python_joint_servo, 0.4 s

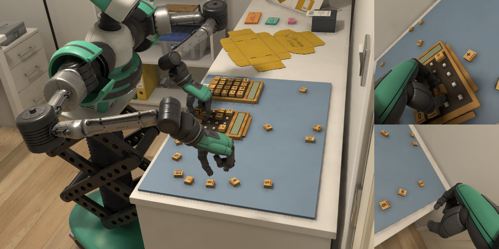R joints 116 82 -93 94 107 -63 -24, 550 -396 152, 1 0 -100, 83 55 1, 15, tips 14 26 125, 15 68 125, 7 44 74, -10 40 66, -21 39 59. L joints 105 25 -99 133 53 -95 109, 380 -15 46, -5 0 -100, -100 -1 5, 11, tips 15 -28 124, 15 -63 125, 7 -45 63, -10 -42 56, -22 -41 51. Torso joints 156. Base. Camera 803 -1206 844, -31 78 -55, 95 31 -9
right.servo_j([2.020, 1.438, -1.624, 1.647, 1.860, -1.108, -0.415])
right.gripper.move(0.015)
right.move_thumb(0.014, 0.026, 0.125)
right.move_index(0.015, 0.068, 0.125)
right.move_middle(0.007, 0.044, 0.074)
right.move_ring(-0.010, 0.040, 0.066)
right.move_little(-0.021, 0.039, 0.059)
left.servo_j([1.840, 0.436, -1.721, 2.315, 0.929, -1.651, 1.909])
left.gripper.move(0.011)
left.move_thumb(0.015, -0.028, 0.124)
left.move_index(0.015, -0.063, 0.125)
left.move_middle(0.007, -0.045, 0.063)
left.move_ring(-0.010, -0.042, 0.056)
left.move_little(-0.022, -0.041, 0.051)
torso.move(0.156)
base.move(0.000, 0.000, 0.000)

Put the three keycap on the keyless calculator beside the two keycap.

right.move_thumb(0.015, 0.027, 0.125)
right.move_index(0.015, 0.068, 0.126)
right.move_middle(0.006, 0.044, 0.074)
right.move_ring(-0.010, 0.040, 0.065)
right.move_little(-0.021, 0.039, 0.060)
left.servo_j([1.848, 0.439, -1.692, 2.309, 0.972, -1.658, 1.889])
left.gripper.move(0.015)
left.move_thumb(0.015, -0.026, 0.124)
left.move_index(0.015, -0.067, 0.125)
left.move_middle(0.007, -0.046, 0.065)
left.move_ring(-0.010, -0.041, 0.057)
left.move_little(-0.021, -0.040, 0.052)
